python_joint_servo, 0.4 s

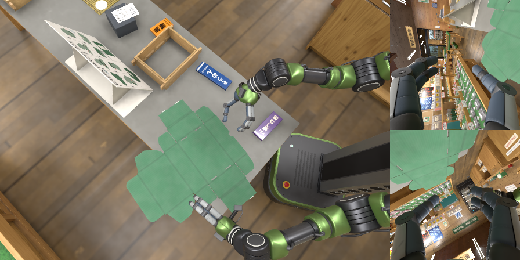R joints -18 21 82 11 -57 -106, 663 94 238, 15 84 -53, -81 41 42, 59, tips 0 -39 145, 12 38 146, -12 38 146. L joints 31 25 76 31 -80 -56, 728 412 269, 89 -41 -21, -19 9 -98, 65, tips 0 42 145, 12 -40 146, -12 -40 146. Torso joints 736. Base. Camera 773 434 1167, 2 -29 -96, -97 -24 5
right.servo_j([-0.311, 0.375, 1.435, 0.194, -1.001, -1.849])
right.gripper.move(0.059)
right.move_thumb(0.000, -0.039, 0.145)
right.move_index(0.012, 0.038, 0.146)
right.move_middle(-0.012, 0.038, 0.146)
left.servo_j([0.542, 0.441, 1.330, 0.546, -1.389, -0.973])
left.gripper.move(0.065)
left.move_thumb(0.000, 0.042, 0.145)
left.move_index(0.012, -0.040, 0.146)
left.move_middle(-0.012, -0.040, 0.146)
torso.move(0.736)
base.move(0.000, 0.000, 0.000)

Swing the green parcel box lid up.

right.servo_j([-0.310, 0.373, 1.428, 0.196, -0.994, -1.852])
right.gripper.move(0.060)
left.servo_j([0.541, 0.440, 1.324, 0.546, -1.382, -0.976])
left.gripper.move(0.066)
left.move_index(0.012, -0.041, 0.147)
left.move_middle(-0.012, -0.041, 0.147)
torso.move(0.730)
